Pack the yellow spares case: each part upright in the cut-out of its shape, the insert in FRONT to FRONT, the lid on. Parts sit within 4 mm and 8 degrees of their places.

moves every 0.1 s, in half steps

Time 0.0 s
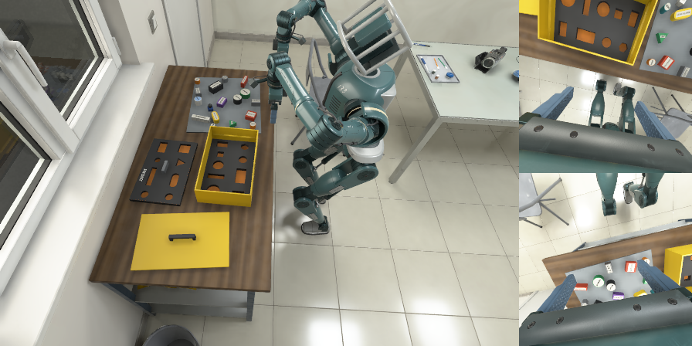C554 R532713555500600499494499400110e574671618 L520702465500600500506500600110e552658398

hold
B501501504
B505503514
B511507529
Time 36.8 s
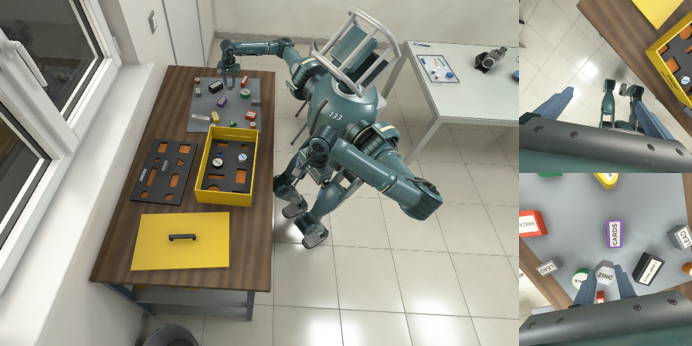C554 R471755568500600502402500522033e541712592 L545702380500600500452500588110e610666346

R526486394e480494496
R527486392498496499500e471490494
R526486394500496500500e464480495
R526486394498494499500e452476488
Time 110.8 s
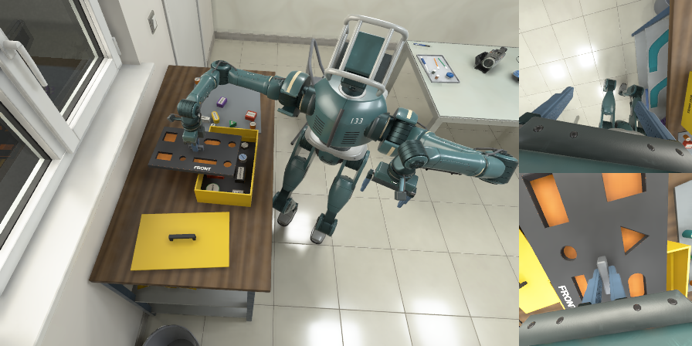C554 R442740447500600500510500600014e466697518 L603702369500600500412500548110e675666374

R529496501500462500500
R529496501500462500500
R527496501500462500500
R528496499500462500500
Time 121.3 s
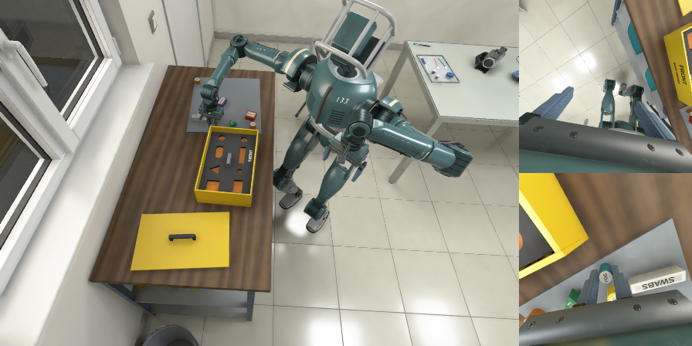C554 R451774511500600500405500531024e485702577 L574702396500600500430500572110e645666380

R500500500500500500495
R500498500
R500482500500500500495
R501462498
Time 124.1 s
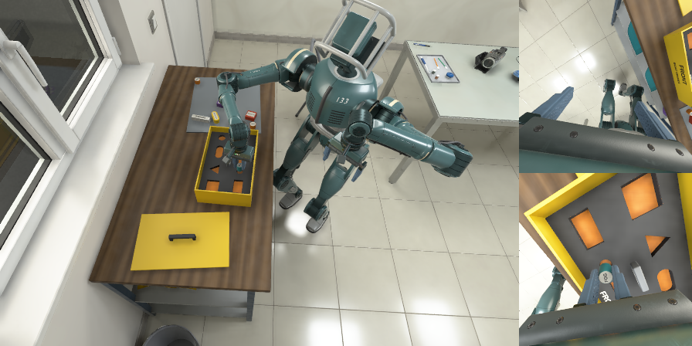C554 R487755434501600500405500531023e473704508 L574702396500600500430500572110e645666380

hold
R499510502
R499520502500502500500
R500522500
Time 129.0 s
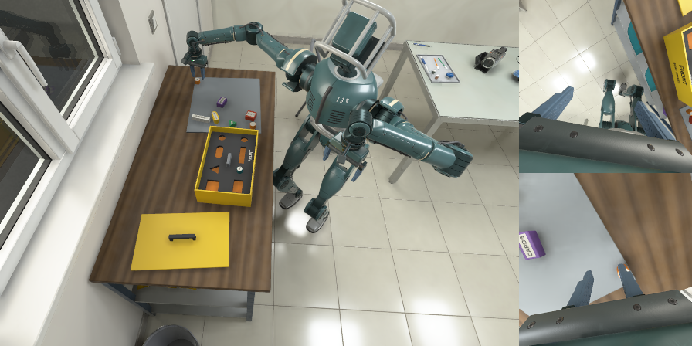C554 R426758592500600501405499532045e502695594 L574702396500600500430500572110e645666380

R470520570
R475526552500498500500
R480532537
R490530519
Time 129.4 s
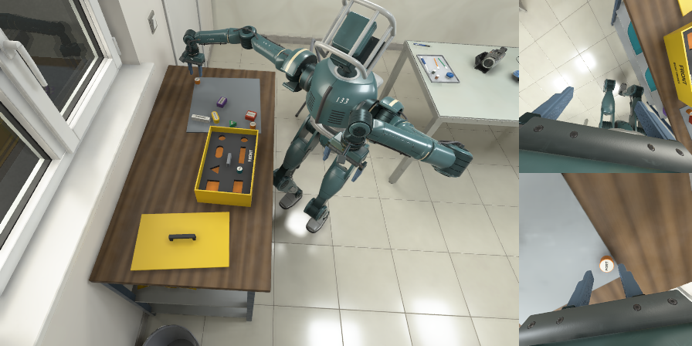C554 R421764603500600501405500531045e495697588 L574702396500600500430500572110e645666380

R497524505
R500514500
hold
hold
hold
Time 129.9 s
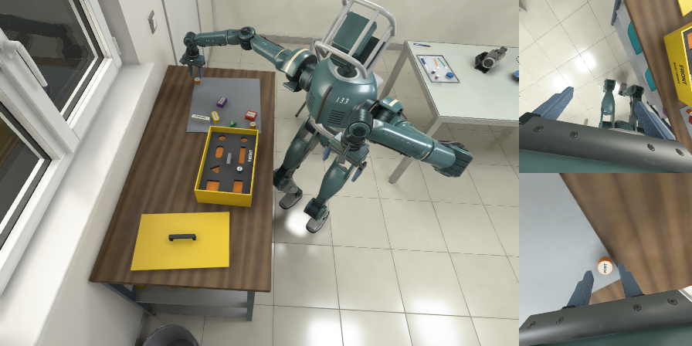C554 R421766603500600501405499531045e494698587 L574702396500600500430500572110e645666380

hold
hold
R499500497
hold
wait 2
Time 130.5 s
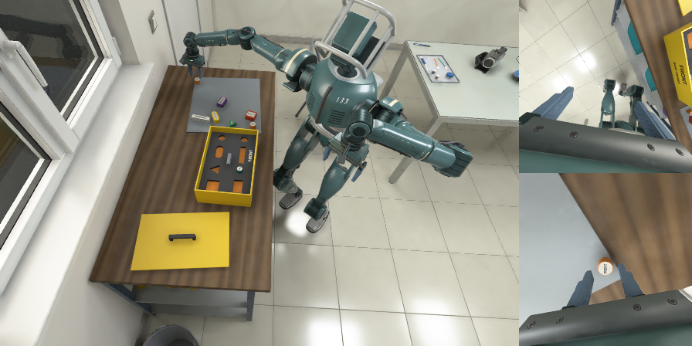C554 R421766602500600501405499531045e494698587 L574702396500600500430500572110e645666380

R502512501
R502524501500502500500
R501530503
R499528502
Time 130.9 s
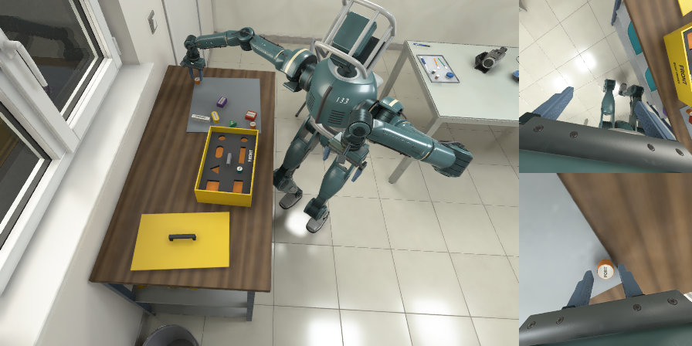C554 R421771603500600501405499532045e493698586 L574702396500600500430500572110e645666380

R500520500
R500512500500500500495
R500506500
R500502500500500500495
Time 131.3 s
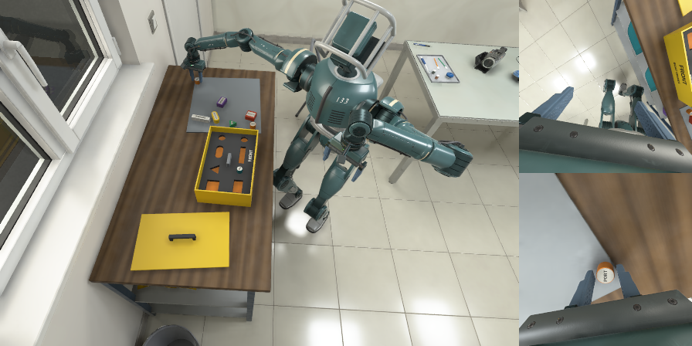C554 R421774603500600501405499532037e492699585 L574702396500600500430500572110e645666380

R500502500500500500495
R500500500500500500495
R500500500500500500495
R500500500500500500495
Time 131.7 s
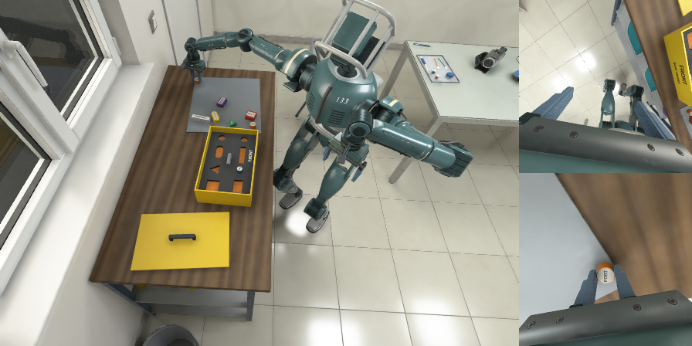C554 R421774603500600501405499532030e492699585 L574702396500600500430500572110e645666380

R500500500500500500495
hold
R500500500500500500495
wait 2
R501482498
R503464495
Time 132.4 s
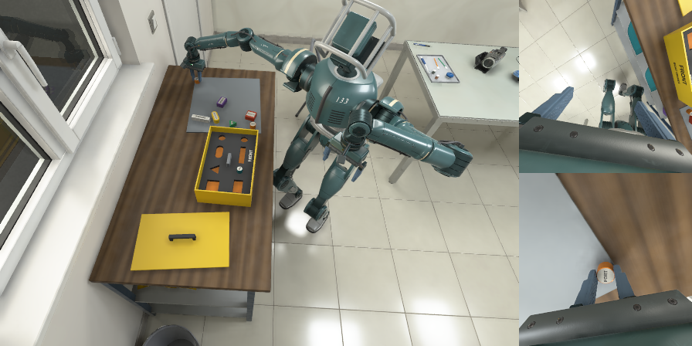C554 R421771602500600501405499532030e493698586 L574702396500600500430500572110e645666380

R507454483
R513456466
R523458444e533490531
R531462424e538494531
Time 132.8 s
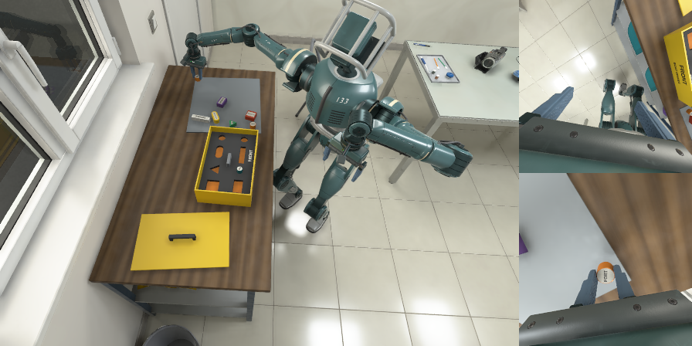C554 R425762593499600501405499532030e499696591 L574702396500600500430500572110e645666380

R535466408e533494524
R537470400e521494516
R539474396501498498500e513498509
R540478394
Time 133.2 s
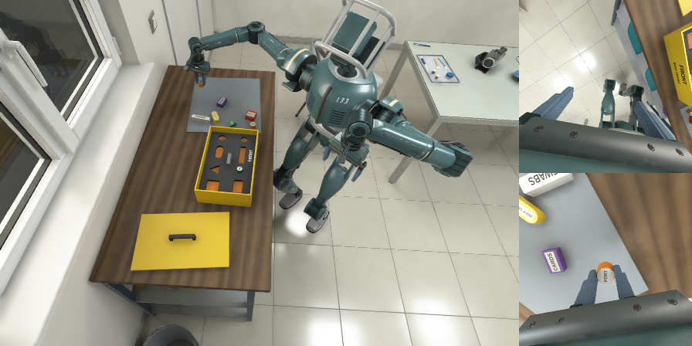C554 R432756572499600502405499532030e504695595 L574702396500600500430500572110e645666380

R541482395
R541484395
R540482394
R540482394
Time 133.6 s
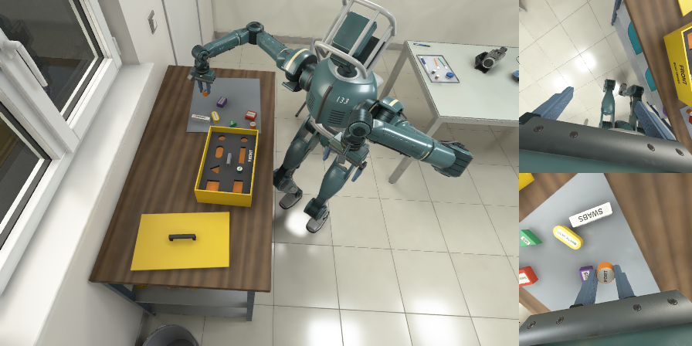C554 R441752549500600501405499532030e502695594 L574702396500600500430500572110e645666380

R539482396
R539484396
R540482394
R539482396
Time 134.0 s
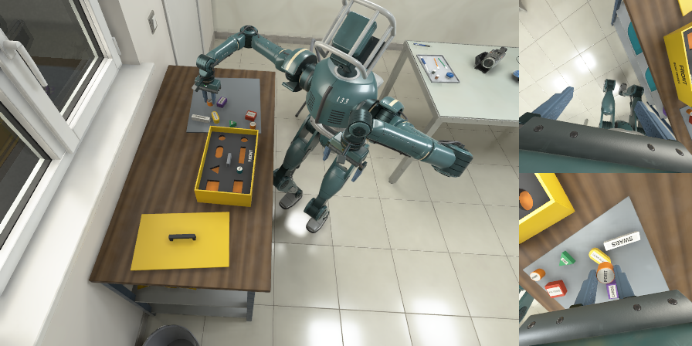C554 R449748526500600501405500532030e495696588 L574702396500600500430500572110e645666380

R537484395
R537486395
R540490394
R539494396497500501500e452506432
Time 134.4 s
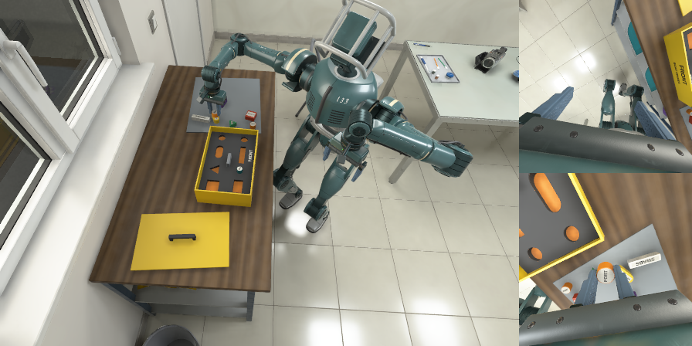C554 R457746503500600501405500532030e484699575 L574702396500600500430500572110e645666380

R534502405e458502430
R530510417
R524520433
R519528451
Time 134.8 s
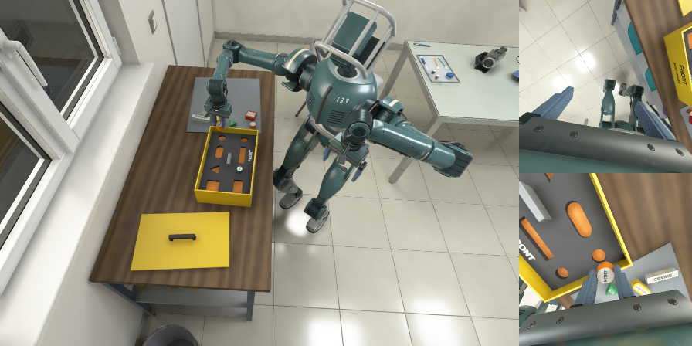C554 R463748486500600500405500532030e476700562 L574702396500600500430500572110e645666380

R511538470
R506542485
R501532494
R501520498
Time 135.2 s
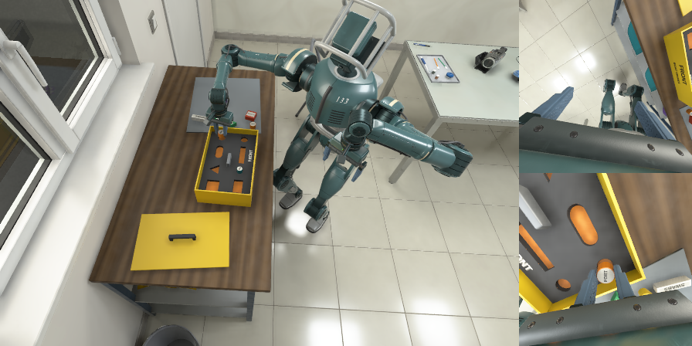C554 R464756483500600500405500532030e475703558 L574702396500600500430500572110e645666380

R500510500
hold
hold
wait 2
R502504501
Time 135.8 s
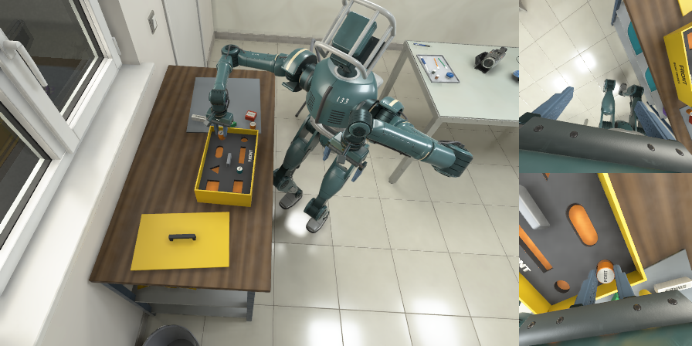C554 R464757483500600500405500532030e475703558 L574702396500600500430500572110e645666380

R502508501
R502512501
R500512500
R500514500
